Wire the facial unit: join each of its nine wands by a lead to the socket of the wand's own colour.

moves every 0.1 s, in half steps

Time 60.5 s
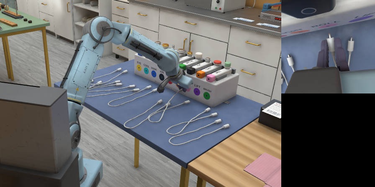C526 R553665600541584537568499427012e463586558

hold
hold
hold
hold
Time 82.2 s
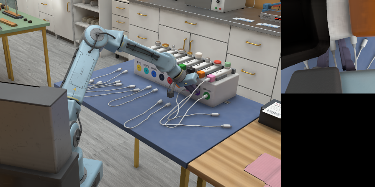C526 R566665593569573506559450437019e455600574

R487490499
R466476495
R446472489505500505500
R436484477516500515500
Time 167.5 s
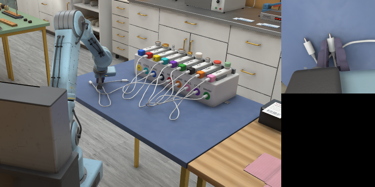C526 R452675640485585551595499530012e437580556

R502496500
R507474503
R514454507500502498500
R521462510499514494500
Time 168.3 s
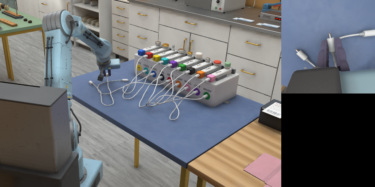C526 R463667645508587549599488505012e426581557

R546498523496534482500e439540540
R546500525496534482500e442548543
R550500524496534482500e445556547
R548498524497534484500
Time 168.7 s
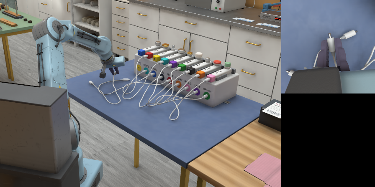C526 R473667650531586541595475480012e414591566

R548498522497534484500
R548498522496536482500
R548498522496534482500
R548498522496534482500
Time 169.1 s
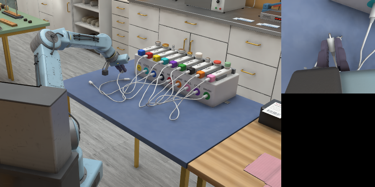C526 R484666655551581528583463458012e407606577

R552498521496534482500
R548498522497534484500
R545498521497532484500
R539500518495526487500
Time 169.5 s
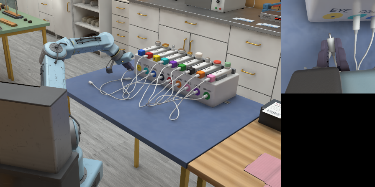C526 R494665660565575512565453441012e410623588

R530500514498520490500
R518498506499512494500
R506498501500504498500
R502500500
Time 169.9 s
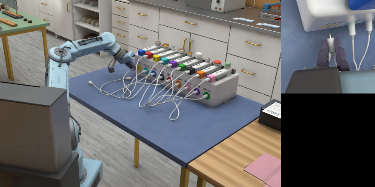C526 R497665661568573506559450437012e414629591

hold
hold
hold
hold
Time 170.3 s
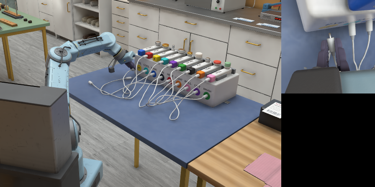C526 R497665661568573506559450437012e414629591

hold
R505502505502498498500
R511502512503498497500
R516502515
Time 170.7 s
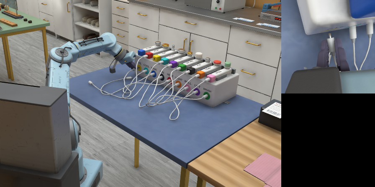C526 R498665663569572508559450436012e415630592

R516500515
R516500515
R518502518
R516502515
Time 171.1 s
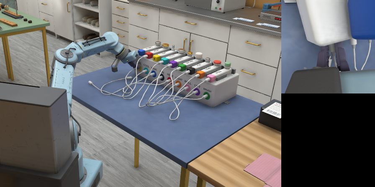C526 R501665665569572507559450436012e420631593

hold
R503502505502496498500
R498502500
R498502498
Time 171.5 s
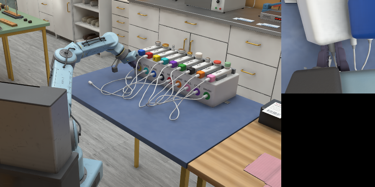C526 R501665665569572508559450436012e419631593

hold
hold
R500500500500500500500
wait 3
R500500500500500500510
R500500500500500500507
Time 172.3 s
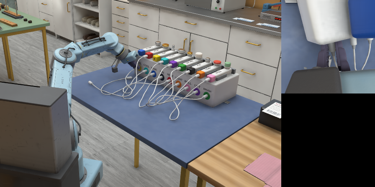C526 R501665665569572508559450437017e419631593

hold
hold
R498498500
R481488498
R460474494500500502500
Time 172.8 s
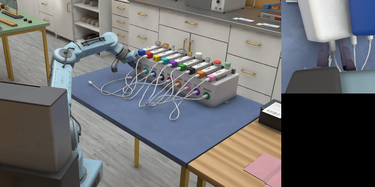C526 R499664664569572508559450437019e418630592

R453474490508508507500
R463486488517518513500
R468494486522522516500
R467496481524524517500
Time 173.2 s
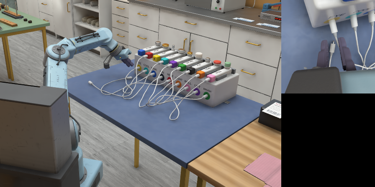C526 R490660662564576509555462426019e412625589

R463496479524522517500
R463496479524524517500
R463496479524524517500
R463498481524524517500
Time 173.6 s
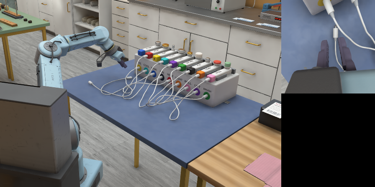C526 R482660658556582514544485412019e404620585

R467496481521520514500
R474498483517516513500e472492486
R484498491510510508500e484498493
R493500497503504503500
